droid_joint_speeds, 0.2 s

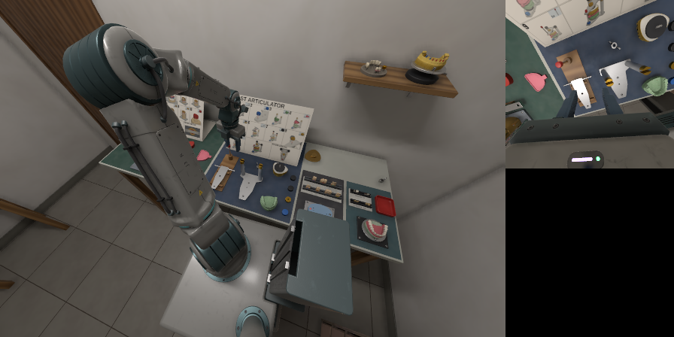R joints 29 25 -54 119 28 50 8, 178 -400 190, 1 1 -100, -96 29 -1, 47. Torso joints 581. Base. Head -74 54. Camera -56 79 734, 17 -57 -80, -96 -28 0

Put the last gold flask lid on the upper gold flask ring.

[0.53, 0.14, -0.01, 0.08, 0.18, -0.12, -0.58, 0.58, 0.000, 0.000, 0.000, 0.00, 0.00, 0.00]
